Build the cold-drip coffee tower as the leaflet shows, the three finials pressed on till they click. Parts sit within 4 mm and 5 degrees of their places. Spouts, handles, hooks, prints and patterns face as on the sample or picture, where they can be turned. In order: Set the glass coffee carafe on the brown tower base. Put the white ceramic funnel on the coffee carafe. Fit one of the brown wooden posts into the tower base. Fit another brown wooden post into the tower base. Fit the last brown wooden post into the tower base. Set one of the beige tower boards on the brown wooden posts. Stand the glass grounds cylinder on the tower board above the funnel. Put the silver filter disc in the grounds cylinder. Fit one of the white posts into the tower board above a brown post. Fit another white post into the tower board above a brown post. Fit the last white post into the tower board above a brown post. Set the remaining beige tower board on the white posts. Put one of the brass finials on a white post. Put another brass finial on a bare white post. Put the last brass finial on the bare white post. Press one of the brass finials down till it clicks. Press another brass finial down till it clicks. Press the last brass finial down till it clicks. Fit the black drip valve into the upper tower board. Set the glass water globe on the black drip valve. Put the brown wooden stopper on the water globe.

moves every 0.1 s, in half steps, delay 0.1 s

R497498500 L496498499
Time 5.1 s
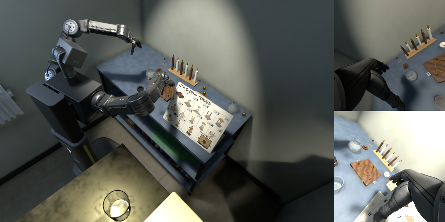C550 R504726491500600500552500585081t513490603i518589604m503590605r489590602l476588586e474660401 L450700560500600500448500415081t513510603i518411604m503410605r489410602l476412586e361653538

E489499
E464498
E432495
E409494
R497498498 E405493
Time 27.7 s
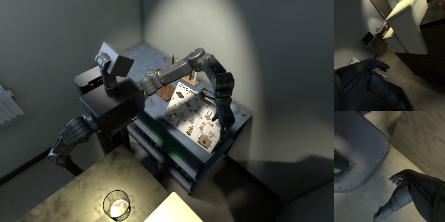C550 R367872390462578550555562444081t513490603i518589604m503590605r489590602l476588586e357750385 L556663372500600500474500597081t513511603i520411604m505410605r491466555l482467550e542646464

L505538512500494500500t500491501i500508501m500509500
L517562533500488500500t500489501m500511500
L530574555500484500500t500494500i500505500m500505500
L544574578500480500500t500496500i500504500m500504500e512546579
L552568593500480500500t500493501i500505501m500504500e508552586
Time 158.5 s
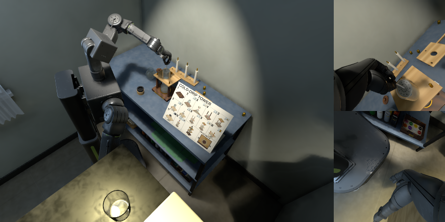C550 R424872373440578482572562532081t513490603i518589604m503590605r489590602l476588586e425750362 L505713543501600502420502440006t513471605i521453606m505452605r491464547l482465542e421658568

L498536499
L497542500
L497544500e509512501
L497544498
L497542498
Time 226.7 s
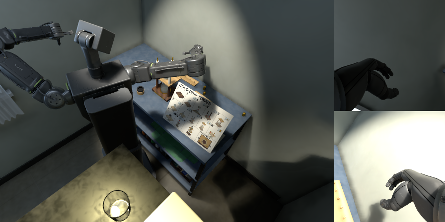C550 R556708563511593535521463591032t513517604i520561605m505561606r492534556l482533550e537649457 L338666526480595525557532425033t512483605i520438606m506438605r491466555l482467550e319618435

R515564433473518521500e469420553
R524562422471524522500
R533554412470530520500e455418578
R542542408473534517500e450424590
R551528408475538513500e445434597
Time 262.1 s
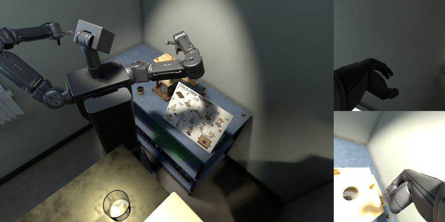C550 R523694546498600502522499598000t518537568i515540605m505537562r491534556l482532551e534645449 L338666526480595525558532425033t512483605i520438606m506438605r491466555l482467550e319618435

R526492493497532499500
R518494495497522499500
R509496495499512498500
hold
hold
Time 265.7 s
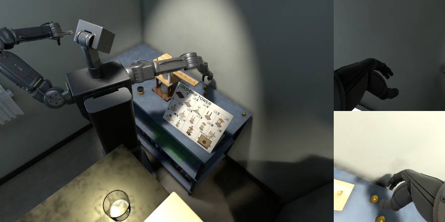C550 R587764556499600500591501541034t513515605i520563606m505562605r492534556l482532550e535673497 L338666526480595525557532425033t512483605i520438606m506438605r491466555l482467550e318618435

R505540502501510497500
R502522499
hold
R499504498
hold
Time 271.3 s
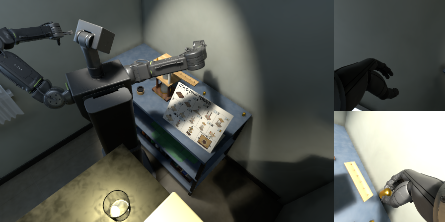C550 R556711554500600500532500595014t513525605i521552606m505552605r492535547l482535543e536644462 L338666526480595525558532425033t512483605i520438606m506438605r491466555l482467550e319618435

R374442492499454503500
R371450491499452503500
R368456490499454503500
R366462490499454503500
R364468491499454503500
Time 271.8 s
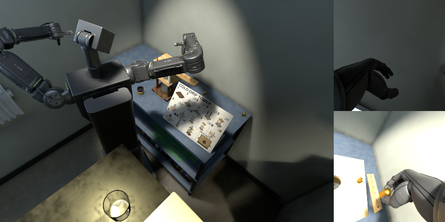C550 R531699553500600500500500600014t513525604i520552606m505552605r491536547l481536543e535643456 L338666526480595525558532425033t512483605i520438606m506438605r491466555l482467550e319618435

R364474491499454503500
R364480491501454502500
R367488489501454502500
R375496489499458503500
R402506491499466503500
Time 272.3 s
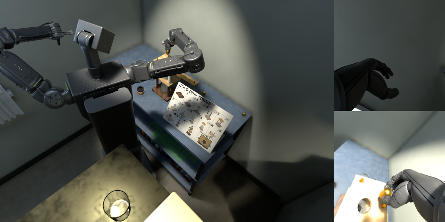C550 R501694551500600500465500594014t513525604i520552606m505552605r491536547l481536543e536644461 L338666526480595525558532425033t512483605i520438606m506438605r491466555l482467550e319618435

R431512494499476503500
R459512495499484503500
R477508494
R488504495500496500500
R494502497500498500500
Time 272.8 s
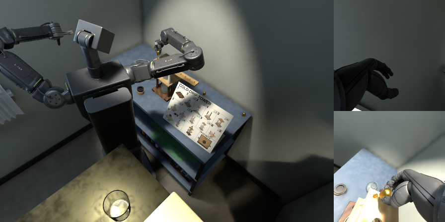C550 R489696551500600499452501588014t513525604i520552606m505552605r491536547l481536543e536645466 L338666526480595525558532425033t512483605i520438606m506438605r491466555l482467550e319618435

hold
hold
Rt500512496m500495498
hold
hold
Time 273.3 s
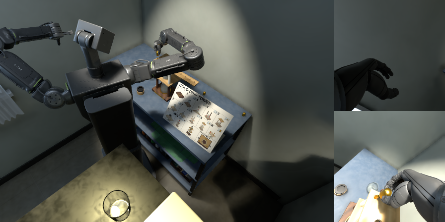C550 R489697551500600499451501587014t513525604i520552606m505552605r491536547l481536543e537645466 L338666526480595525558532425033t512483605i520438606m506438605r491466555l482467550e319618435

R495510496501500502500
R494524494500500504500
R495534496
R498536496
R498524496
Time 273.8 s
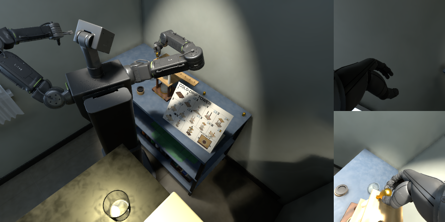C550 R488700550498600499451500587014t512525604i520552606m505552605r491536547l481536543e537646466 L338666526480595525558532425033t512483605i520438606m506438605r491466555l482467550e319618435

R498512496
hold
hold
hold
hold
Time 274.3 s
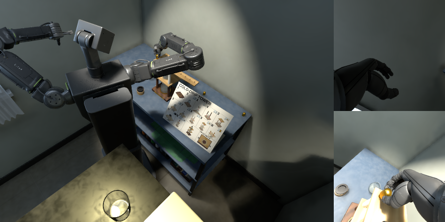C550 R488703551498600499451500587014t512525604i520552606m505552605r491536547l481536543e537646467 L338666526480595525558532425033t512483605i520438606m506438605r491466555l482467550e319618435

hold
hold
R500498496
hold
hold
R500506496
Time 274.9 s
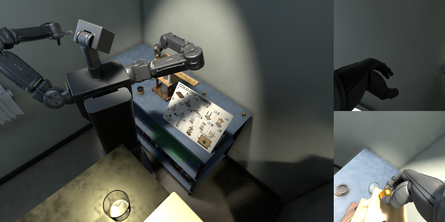C550 R488703550498600499451500587014t512525604i520552606m505552605r491536547l481536543e537646467 L338666526480595525558532425033t512483605i520438606m506438605r491466555l482467550e319618435

R500512496
R498518496
R499518498
R499514498
hold
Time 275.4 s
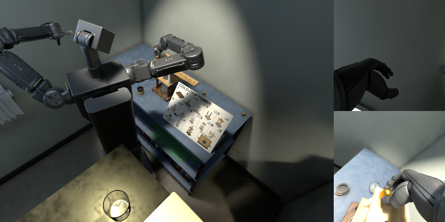C550 R488707550498600499451500587014t512525604i520552606m505552605r491536547l481536543e537646468 L338666526480595525558532425033t512483605i520438606m506438605r491466555l482467550e319618435

hold
hold
R500496496t500506499i499496499m500497499
R500492496t501500500i500499500m500499500
R500478496t500499500i500501500m500501500
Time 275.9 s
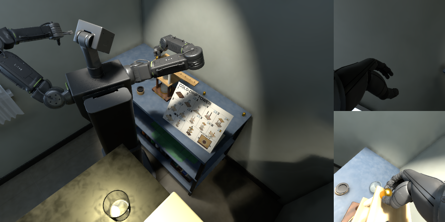C550 R488707550498600499451500587015t512525604i520552606m505552605r491536547l481536543e537646468 L338666526480595525558532425033t512483605i520438606m506438605r491466555l482467550e319618435

R501462497t500499500i500502500m500502500
R505448497500504500500t500498500i500502500m500503500
R518442495500508500500t500498500i500503500m500503500
R550450492500520500500t500492500i500509500m500509500r500499503l500498502
R584462487500532500500t500494500l500499502
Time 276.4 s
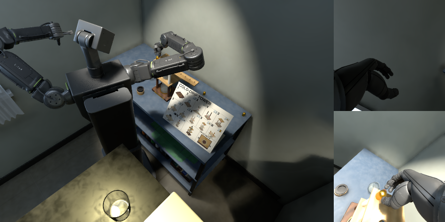C550 R490699550498600499454500589021t512522604i520556606m505556606r491536547l481535543e536645464 L338666526480595525558532425033t512483605i520438606m506438605r491466555l482467550e319618435

R612476486500542500500i500506499r500499506l501498504
R628488482499548498500
R636496483499550498500l500500501
R637504482499550498500r500500502l500500501
R638512483499550498500r500500502l500500501
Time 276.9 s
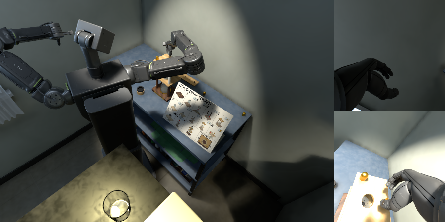C550 R511695548497600499479500598034t512516604i520563605m505563606r491534553l482533547e534643454 L338666526480595525557532425033t512483605i520438606m506438605r491466555l482467550e319618435

R637520482501550497500
R637528482501550497500l500500501
R636536483501550497500r500499501l500500501
R631544483499550498500
R628554485498550496500l501500501
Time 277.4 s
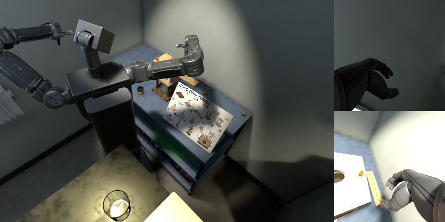C550 R542700545497600500518500598035t512516604i520563605m505563606r491534555l481533549e533642449 L338666526480595525557532425033t512483605i520438606m506438605r491466555l482467550e319618435

R621564486498550496500
R616574484500550496500
R606586487501550497500l500500501
R599596486501550497500e514516556
R587608488499550498500e517526566
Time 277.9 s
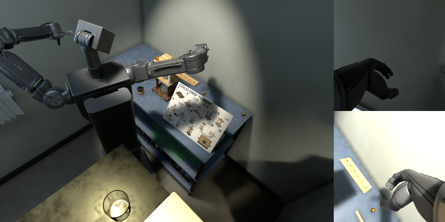C550 R564713542498600500548501587035t512516604i520563605m505563606r491533555l482533549e534642455 L338666526480595525557532425033t512483605i520438606m506438605r491466555l482467550e319618435

R576616489498550496500e519540569
R563624491498550496500
R551628493498550496500
R538632496501550497500
R529634496501550497500
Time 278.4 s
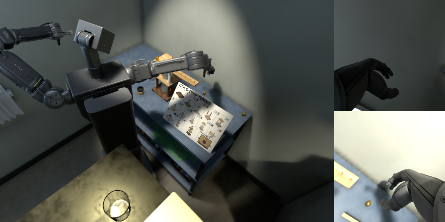C550 R581740540498600500578502562035t512516604i520563605m505563606r491533556l482533550e539654471 L338666526480595525557532425033t512483605i520438606m506438605r491466555l482467550e319618435

R520632496501548497500
R512624498498546496500
R504600500498536496500
R501572502498526496500
R500542500501516497500
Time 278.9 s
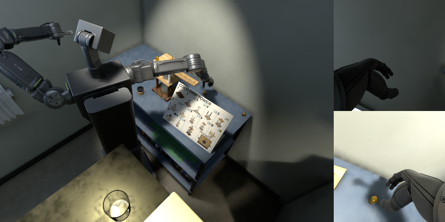C550 R585765540499600500594501534035t512516604i520563605m505563606r491533556l482533550e538668486 L338666526480595525557532425033t512483605i520438606m506438605r491466555l482467550e318618435

R499522498
R499510498500504500500
R498504496500502500500
hold
hold
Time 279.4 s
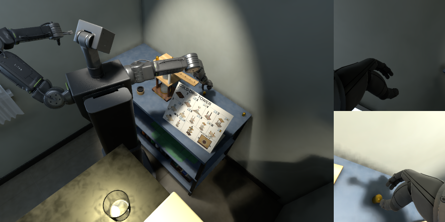C550 R585770540499600501596500529035t512516604i520563605m505563606r491533556l482533550e537670489 L338666526480595525558532425033t512483605i520438606m506438605r491466555l482467550e319618435

hold
R496510497
R495524496
R495542496e482518548
R495550496e476522562
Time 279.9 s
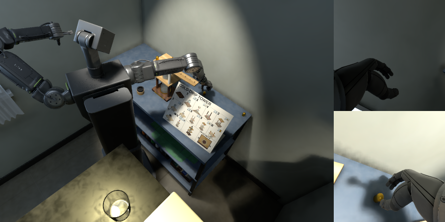C550 R585773540500600501596500529035t512516604i520563605m505563606r491533556l482533550e536672492 L338666526480595525558532425033t512483605i520438606m506438605r491466555l482467550e319618435

R496546497
R496536497
R498522496
R499512494
R500506496
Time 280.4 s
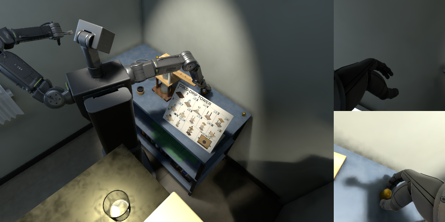C550 R585781540499600501596500529035t512516604i520563605m505563606r491533556l482533550e533676500 L338666526480595525558532425033t512483605i520438606m506438605r491466555l482467550e319618435

hold
hold
R499498498
hold
hold
hold
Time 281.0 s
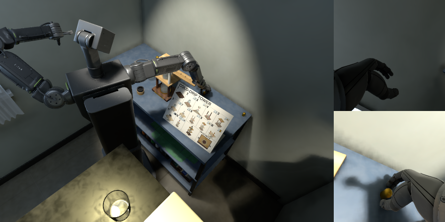C550 R584781540500600501596500529035t512516604i520563605m505563606r491533556l482533550e532677501 L338666526480595525558532425033t512483605i520438606m506438605r491466555l482467550e319618435

Rt500503500i500498500m501496499
Rt500505500i500496500m501494499
Ri500496500
Rt500504500i500496500m500495500
Rt500504500i500496500m500496500
Rt500504500i500496500m500496500
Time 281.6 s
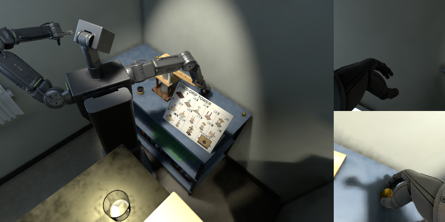C550 R584781540500600500596500529022t513522604i520558605m506556605r491533556l482533550e532677501 L338666526480595525558532425033t512483605i520438606m506438605r491466555l482467550e319618435

Rt500504500i500496500m500495500
Rt500504500i500496500
Rt500499500i500496500m500501500
Ri500496500
Ri500496500
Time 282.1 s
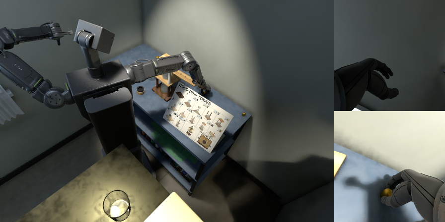C550 R584781540500600500596500529018t513523605i520553605m506554605r491533556l482533550e532676501 L338666526480595525558532425033t512483605i520438606m506438605r491466555l482467550e319618435

Rt500503500i499500500m500498500
Rt501509498i499499499m499496499r500500499l501500499
Rt501508498r500500497l501500498
R498496496i500497499
R498480496t500506498i500496499m500496498l500500498e509484491
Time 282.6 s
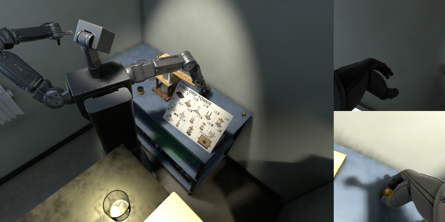C550 R584781540500600500596500529015t513525604i520552605m505553605r491533553l482533548e532676501 L338666526480595525558532425033t512483605i520438606m506438605r491466555l482467550e319618435

R498460496t500508498r500500498l500500498e515466476
R496432497500496500500r500500498e521446457 Le501500502
R491408500500492500500r500500498l501500498
R481388503500486500500t500509498i499496499m500495499r500500498
R469376505500484500500t500510497i499495498m500495498r500500498l500501498
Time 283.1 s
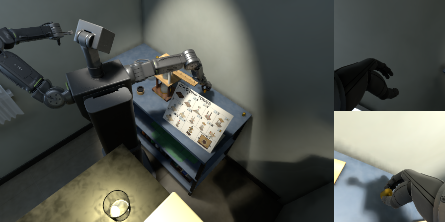C550 R584771540500600500595500531015t513525604i520552605m505553605r492533551l482533546e535669495 L338666526480595525558532425033t512483605i520438606m506438605r491466555l482467550e318618435

R456372507501482502500t500511497m500494498r500500498
R446374508501482502500r500501498l500500498
R436378511501482502500i499495499l500501498
R428382513501482502500
R419386513501482502500
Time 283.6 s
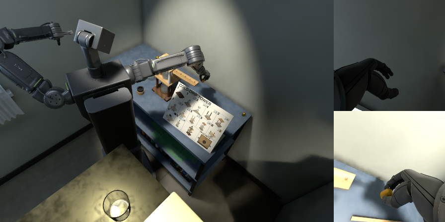C550 R572743542500600500590500543014t512525604i520551605m505553605r492534548l482535543e537648477 L338666526480595525558532425033t512483605i520438606m506438605r491466555l482467550e319618435

R414392514501482502500r500501499
R411396515501484502500
R407400517501484502500e485460458
R405404516501484502500e487470462
R400406517499482503500e488472468
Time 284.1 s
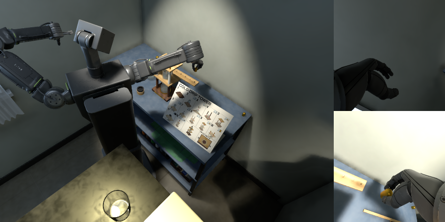C550 R554721546500600501584500554014t512525604i520551605m505553605r492535547l482535543e533638468 L338666526480595525558532425033t512483605i520438606m506438605r491466555l482467550e319618435

R397410516499482503500
R396412517499482503500
R392416519501484502500
R390420519501484502500
R390428519501484502500
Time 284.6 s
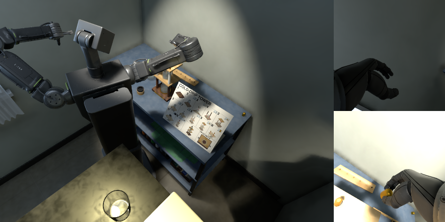C550 R535705550500600500578500563014t512525604i520551605m505553605r492535547l482535543e531633466 L338666526480595525558532425033t512483605i520438606m506438605r491466555l482467550e319618435

R397440518501484502500
R416466513499488503500
R439488509499490503500
R464502505
R480504501
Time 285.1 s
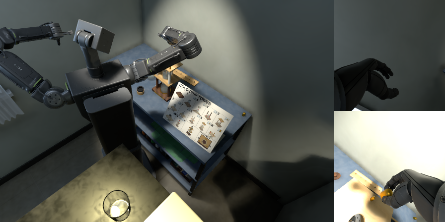C550 R517696554499600500571501570014t512525604i520551605m505553605r492535547l482535543e529630470 L338666526480595525558532425033t512483605i520438606m506438605r491466555l482467550e319618435

R490502498
hold
hold
hold
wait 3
R496500497505500502500
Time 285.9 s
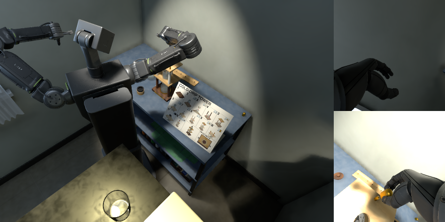C550 R516697554499600500571501570014t512525604i520551605m505553605r492535547l482535543e529631470 L338666526480595525558532425033t512483605i520438606m506438605r491466555l482467550e319618435

R494504497508500503500
R494518497
R495530496t502511497m499493497r500501499
R495536496
R498532496
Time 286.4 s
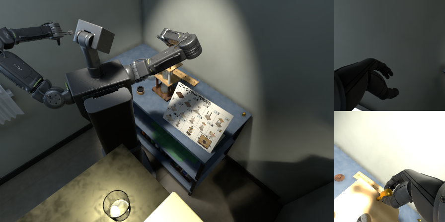C550 R515700554498600503571499570014t512525604i520551605m505553605r492535547l482535543e530632471 L338666526480595525558532425033t512483605i520438606m506438605r491466555l482467550e319618435

R498520496
hold
hold
hold
R501504497
